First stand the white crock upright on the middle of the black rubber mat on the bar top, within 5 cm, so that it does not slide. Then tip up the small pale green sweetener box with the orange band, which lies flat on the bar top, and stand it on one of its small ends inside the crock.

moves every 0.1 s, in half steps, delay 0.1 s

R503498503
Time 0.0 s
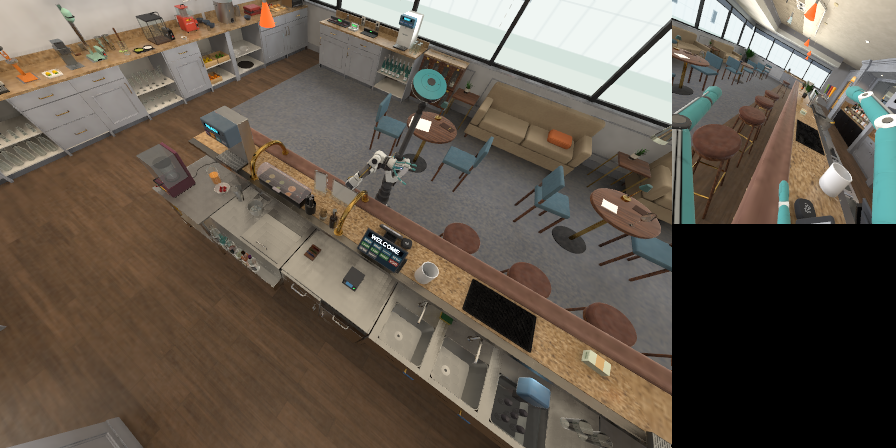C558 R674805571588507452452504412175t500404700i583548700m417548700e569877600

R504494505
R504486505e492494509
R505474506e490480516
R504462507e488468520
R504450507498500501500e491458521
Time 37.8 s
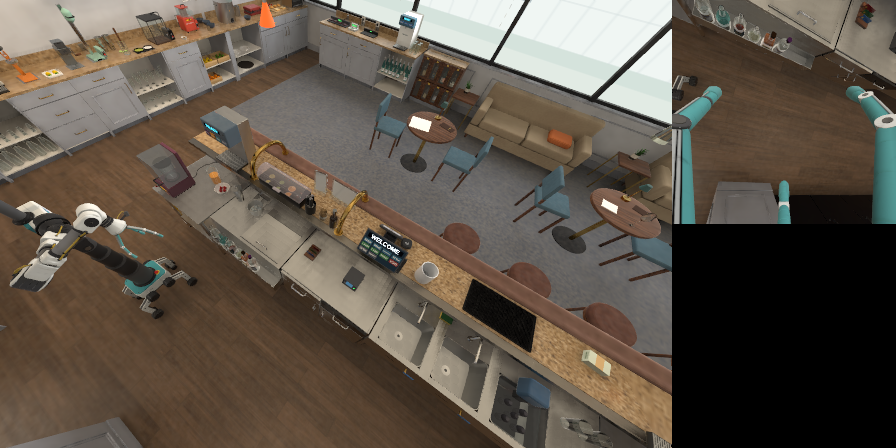C558 R252816399535594499567474430175t500404700i583548700m417548700e179778330

B501487502
B501492502
hold
B499496501
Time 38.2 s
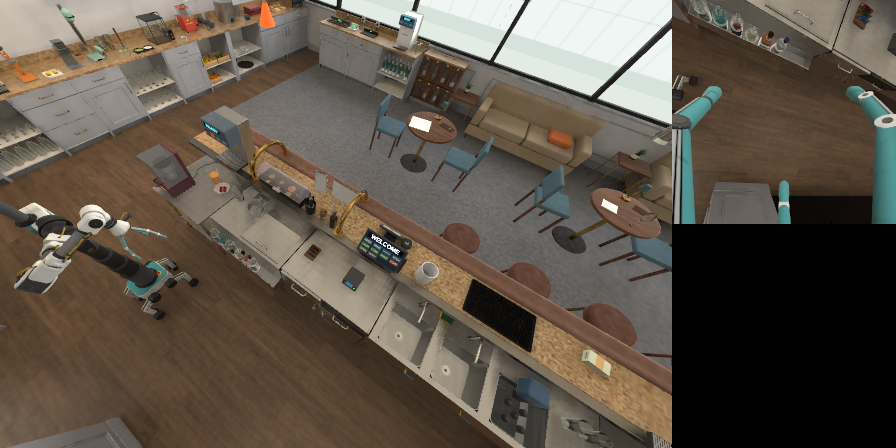C558 R256816398535594499567474431175t500404700i583548700m417548700e185778328

B498492502
B498486504
B497481506
B496475508
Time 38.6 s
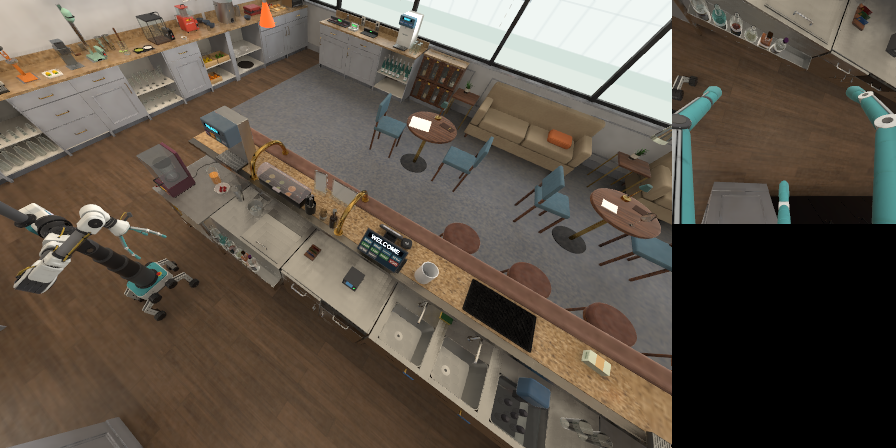C558 R258815397536593499567473431175t500404700i583548700m417548700e188778327

B495469510
B495465511
B494461512
B493457514
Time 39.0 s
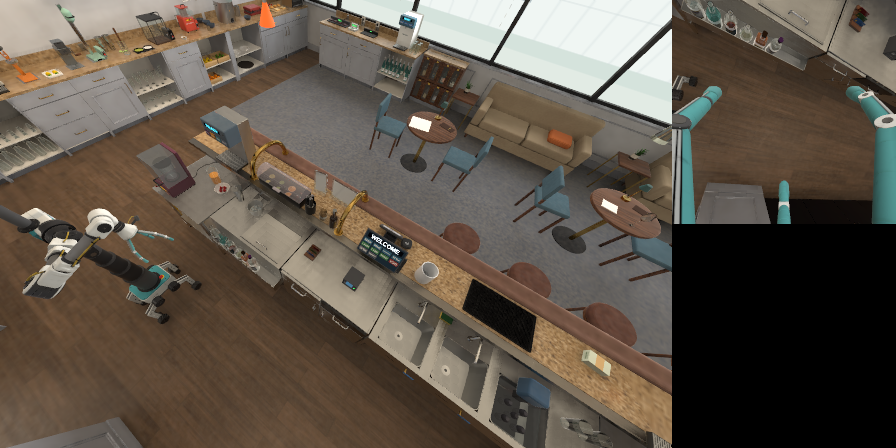C558 R270816393535593500569474433175t500404700i583548700m417548700e200779321

B493453516
B493449517
B492445517
B491442518
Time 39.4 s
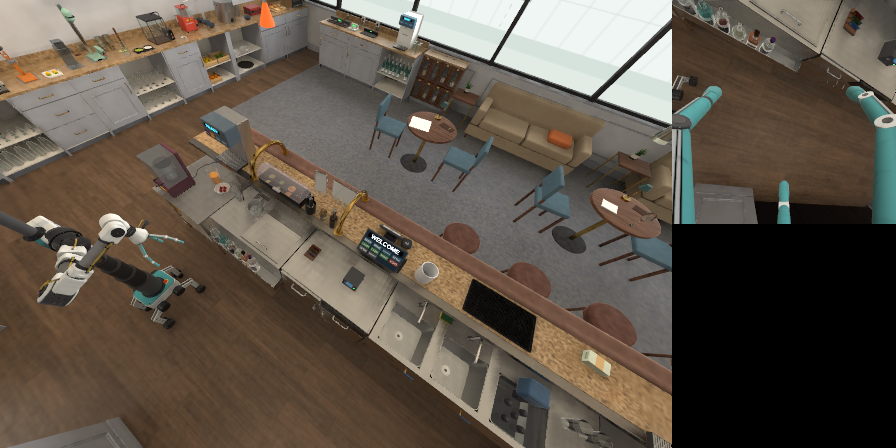C558 R286815388536593502572474436175t500404700i583548700m417548700e219779314

B491439520
B491437521
B491435521
B490435521
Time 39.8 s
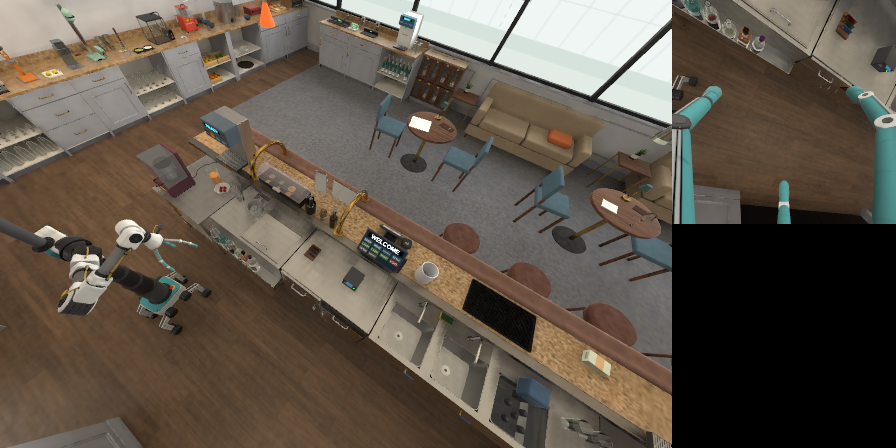C558 R307816383535593504576474440175t500404700i583548700m417548700e244779305

B490434521
B490434521
B491433521
B491434521
